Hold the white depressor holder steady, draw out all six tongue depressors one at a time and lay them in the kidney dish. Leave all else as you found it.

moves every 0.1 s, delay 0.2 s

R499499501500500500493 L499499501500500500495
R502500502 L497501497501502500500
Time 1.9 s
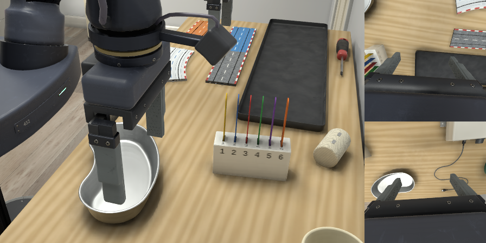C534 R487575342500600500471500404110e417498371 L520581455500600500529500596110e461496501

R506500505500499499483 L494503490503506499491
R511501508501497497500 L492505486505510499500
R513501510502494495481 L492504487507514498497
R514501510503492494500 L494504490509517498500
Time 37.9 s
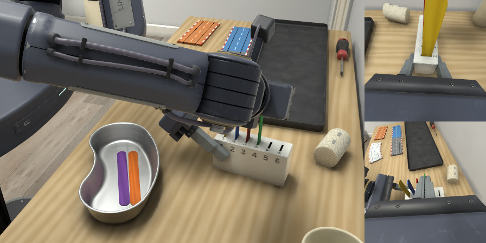C534 R534583399537550579591500458000e435533350 L522617404575556465457500410044e465515461

R479488480501507509500
R480501484502510513500
R482508488502512515500
R484507490502513515500
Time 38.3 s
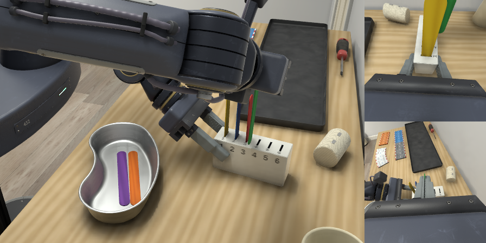C534 R527574392538552577587508452000e428526348 L522617404575556465457500410044e465515461

R485507491502513515500
R485508492503513515500
R485508493503513514500
R485507493502514514500
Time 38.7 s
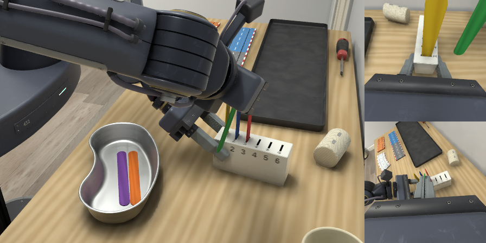C534 R521578388540558572573527437000e422520349 L522617404575556465457500410044e465515461

R484507493502514514500
R484508494502514514500
R484508494503514514500
R484508495503514513500
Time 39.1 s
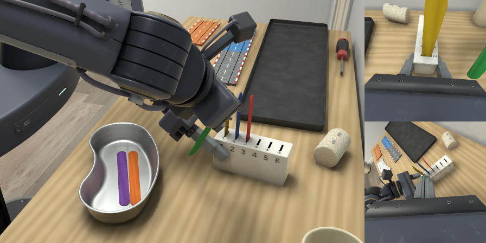C534 R515581385541563566552543426000e417514351 L522617404575556465457500410044e465515461

R484508494503515513500
R484508495503515513500
R483508496503515513500
R483509496503515513500
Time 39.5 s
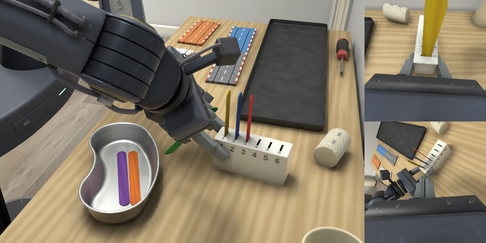C534 R508585382542568560527554420000e413509353 L522617404575556465457500410044e465515461

R483509496503515513500
R483508497504515512500
R483508497504516512500
R483508497504516512500
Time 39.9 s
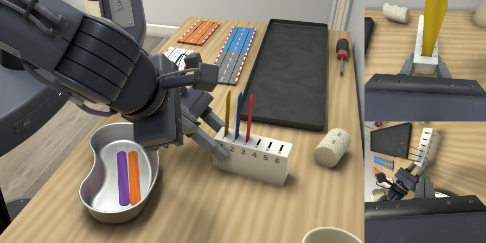C534 R502589380542572555499561421000e410505356 L522617404575556465457500410044e465515461

R483508498504516512500
R483508499505515511500
R482508499505515511500
R482508499505515512500
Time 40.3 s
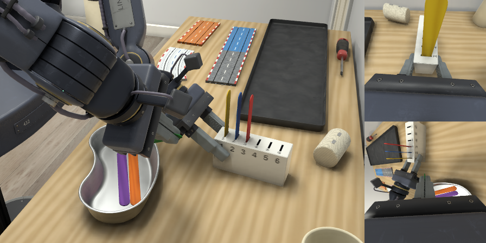C534 R495593379542576550471563428000e407502359 L522617404575556465457500410044e465515461

R482509500505516512500
R483509500505516511500
R483508500506516511500
R483508501507515511500
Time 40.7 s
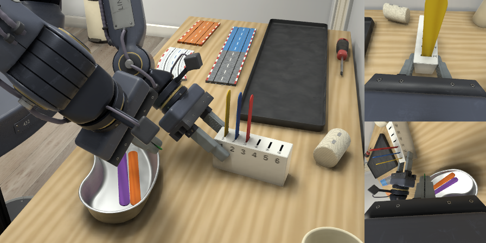C534 R488597378540579547446562442000e405499361 L522617404575556465457500410044e465515461

R483508501507515511500
R483508502507515511500
R483508503507516511500
R483509503507515510500
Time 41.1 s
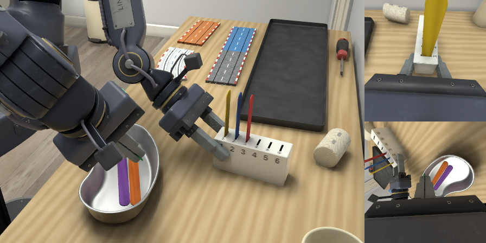C534 R481600378538580546427557463000e404498362 L522617404575556465457500410044e465515461

R482510504508515510500
R482512504508514510500
R483515505506511508500
R487515506504506505500
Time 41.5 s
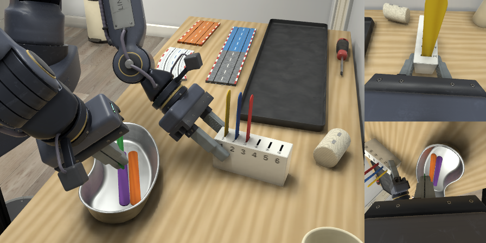C534 R474604379537580547413548487000e403498363 L522617404575556465457500410044e465515461

R492511504502503503500
R497504502500501501500
hold
hold
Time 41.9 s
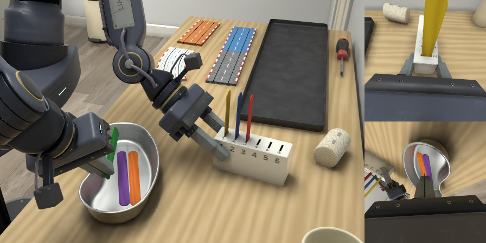C534 R470610381535580548409542496000e404499361 L522617404575556465457500410044e465515461

R499511501
R499523501
R499526501
R500520501
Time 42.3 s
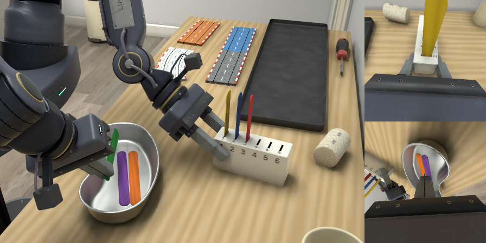C534 R470613381535580548409542496000e407501359 L522617404575556465457500410044e465515461

R500511501
R499505501500500500512
hold
R499500501
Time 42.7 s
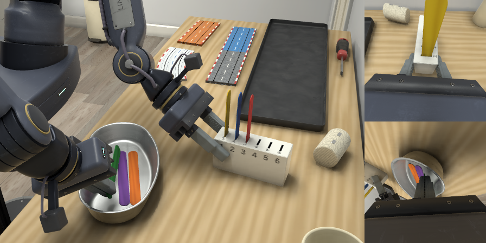C534 R470620381535580548409542496000e410505355 L522617404575556465457500410044e465515461

hold
hold
hold
hold
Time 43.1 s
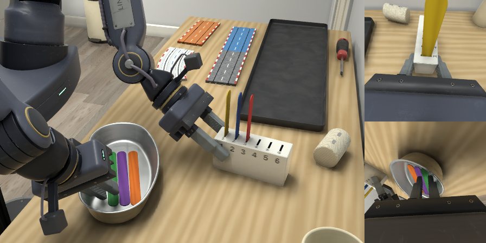C534 R470620381535580548409542496012e410506355 L522617404575556465457500410044e465515461

hold
R503487501500500499500
R506476501499499497500
R510472501497494493500
R512476501495489490500
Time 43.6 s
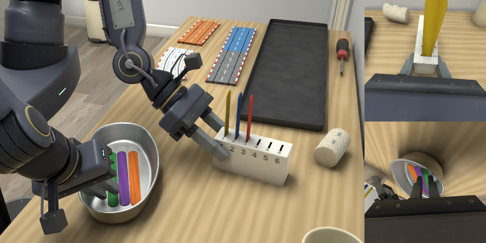C534 R471617381536580548410543496012e408503357 L522617404575556465457500410044e465515461

R514480501494486487500
R513484502494486486500
R513487502494486486500
R513488502494486486500
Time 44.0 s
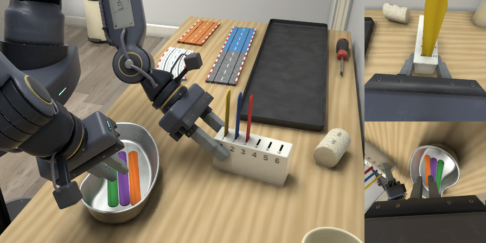C534 R477608381541577549421556477012e404501359 L522617404575556465457500410044e465515461

R514488502494486486500
R514489502494487486500
R514489502494487487500
R514489503494486487500
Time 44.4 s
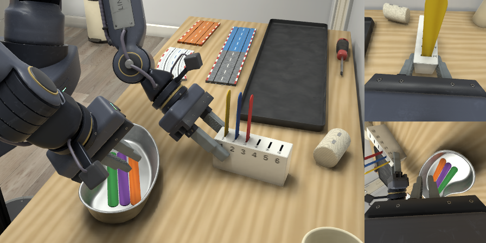C534 R482604381545574550437566460012e403502357 L522617404575556465457500410044e465515461

R514490503495486487500
R514491503495486486500
R514491503494486486500
R514491503494487486500
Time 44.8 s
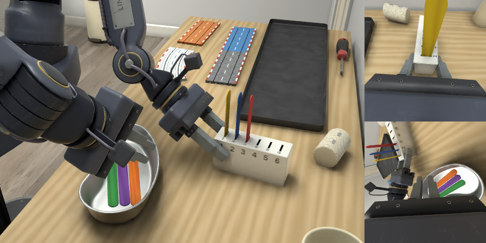C534 R488600382548569554459572444012e404505354 L522617404575556465457500410044e465515461

R515491503494487486500
R515491503494487487500
R515492504494486486500
R515492504494486486500
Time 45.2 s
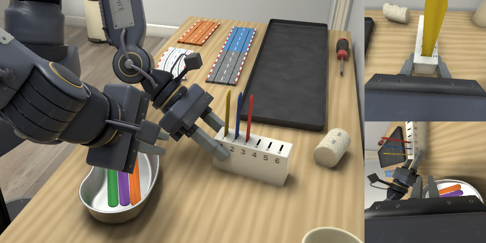C534 R494597382551565557485572432012e405508351 L522617404575556465457500410044e465515461

R514493504494487487500
R515492504494486487500
R515493505494486486500
R515493505494487486500
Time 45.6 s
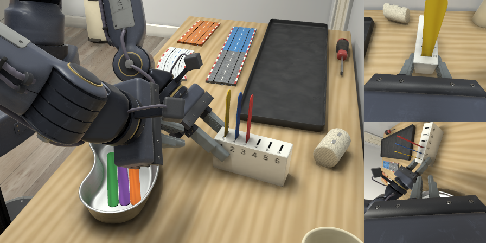C534 R500594383551560562513565425012e408512348 L522617404575556465457500410044e465515461

R515494505494487486500
R514494505494486487500
R514494505495486487500
R515494506494486486500
